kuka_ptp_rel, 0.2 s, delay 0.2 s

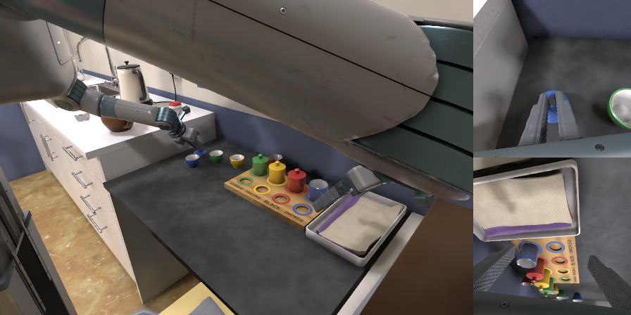R joints 62 39 -90 71 -66 50 103, 650 -180 913, 0 60 -80, -100 0 0, 128. L joints -9 44 -22 101 -5 -58 76, 494 512 813, 55 37 -75, 56 -83 0, 15. Torso joints 920. Base. Camera 187 -599 1331, 36 82 -45, 91 -42 -4

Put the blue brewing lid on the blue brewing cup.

L: PTP_REL {A1 -0.27, A2 0.79, A3 0.45, A4 1.67, A5 0.83, A6 -1.18, A7 -0.24}
L: GRIP(12.3)
